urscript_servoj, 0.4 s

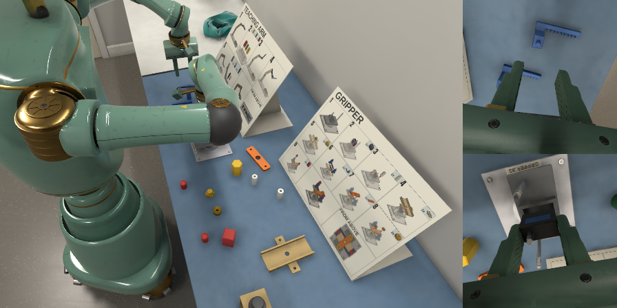R joints 95 15 -104 101 -124 91 -119, 426 -18 90, 0 0 -100, 0 100 0, 39. L joints 82 56 -84 124 111 -108 6, 407 235 124, 0 2 -100, -100 9 0, 38. Torso joints 286. Base. Camera 260 -754 847, 20 61 -77, 95 -31 0
servoj([1.6580, 0.2574, -1.8211, 1.7632, -2.1639, 1.5803, -2.0761]) # right
rq_move(165) # right
servoj([1.4269, 0.9837, -1.4613, 2.1563, 1.9459, -1.8888, 0.1095]) # left
rq_move(167) # left
set_torso([0.286])
set_base([0.000, 0.000, 0.0000])

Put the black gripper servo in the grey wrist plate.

servoj([1.6560, 0.2595, -1.8228, 1.7695, -2.1679, 1.5770, -2.0699]) # right
rq_move(187) # right
set_base([0.000, 0.000, 0.0001])
